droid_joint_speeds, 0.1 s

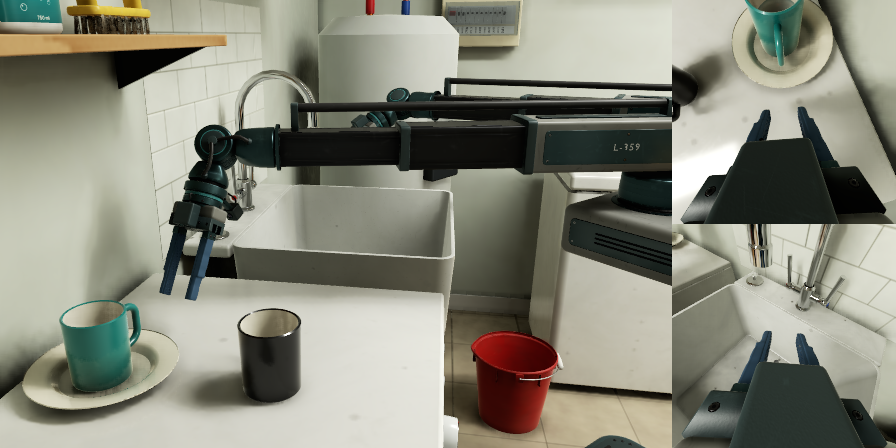R joints -25 180 200 51 -59 -68, 807 351 994, 19 82 -54, 97 -22 1, 36. L joints 57 182 179 -28 -76 66, 401 918 917, -26 45 -86, 87 50 0, 40. Torso joints 634. Camera -421 1181 1297, 78 -54 -31, -57 -82 -1

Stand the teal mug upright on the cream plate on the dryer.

done
